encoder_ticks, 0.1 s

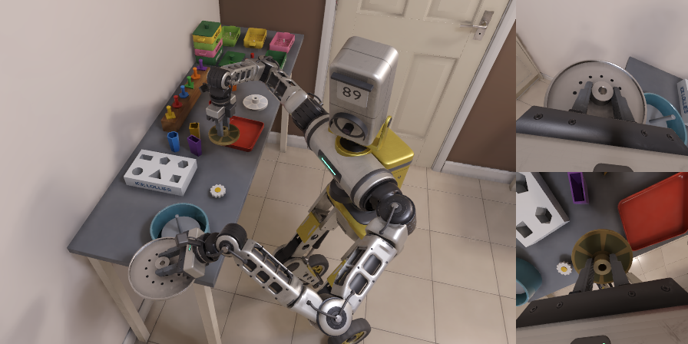R joints 140 91 -115 124 -75 111 -90, 294 -378 158, 1 1 -100, -81 -59 -1, 28. L joints 67 26 -51 95 41 -68 30, 625 63 181, 77 -36 -53, -42 -91 0, 35. Torso joints 358. Base. Camera 613 613 1044, -28 -62 -73, -91 42 0
3642,3080,745,3456,1190,3309,1025,28,2815,2348,1471,3129,2518,1279,2388,35,358,0,0,2048

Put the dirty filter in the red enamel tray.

3608,3146,804,3467,1166,3359,979,26,2813,2349,1471,3131,2515,1280,2389,25,360,0,0,2048
